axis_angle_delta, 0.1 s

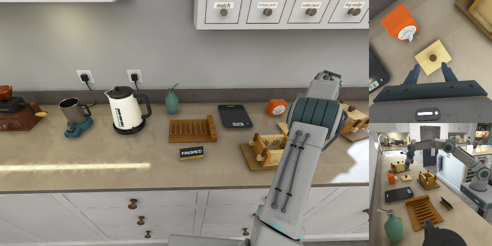R 689 -376 124, 29 -12 -95, -37 -93 0, 56. Base. Camera 8 156 622, 75 6 -65, 7 -100 0

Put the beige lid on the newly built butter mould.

position: 1.5 -1.5 -2.7; rotation: -0.38 -0.76 -0.52 1.3
base: 0.0 0.0 0.0
